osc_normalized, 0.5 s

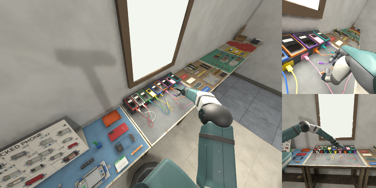R 639 485 116, -7 33 -94, 97 24 1, 11, tips 17 28 106, 17 66 108, 6 44 75. Base. Head 52 50. Camera -11 234 825, 39 51 -77, 79 -62 0

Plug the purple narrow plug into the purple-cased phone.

[0.000, 0.000, 0.000, 0.000, 0.000, 0.000, 0.76, 0.000, 0.000, 0.000, 0.000, 0.000, 0.000, 0.000, 0.000, 0.000, 0.325, 0.000, 0.002, 0.000, 0.000]
